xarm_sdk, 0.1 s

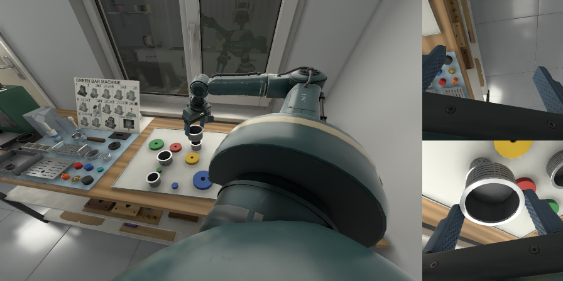R 391 -481 154, 26 -7 -96, 25 97 -1, 76. L 479 31 352, 0 0 -100, 0 100 0, 110. Base. Head -60 40. Camera 72 -74 517, 38 -66 -64, -87 -50 0
right.set_servo_cartesian([390.9, -480.6, 154.2, -179.5, 15.5, 165.6])
right.set_gripper_position(585)
left.set_servo_cartesian([479.5, 31.3, 351.8, -179.9, 0.0, -180.0])
left.set_gripper_position(850)
base.move(0.0, 0.0, 0.0)
head.move(-59.9, 40.1)

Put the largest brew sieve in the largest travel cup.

right.set_servo_cartesian([346.7, -519.8, 161.8, -179.9, 15.1, 156.5])
right.set_gripper_position(504)
left.set_servo_cartesian([479.6, 31.3, 351.7, -180.0, 0.0, -180.0])
base.move(0.0, 0.1, 0.0)
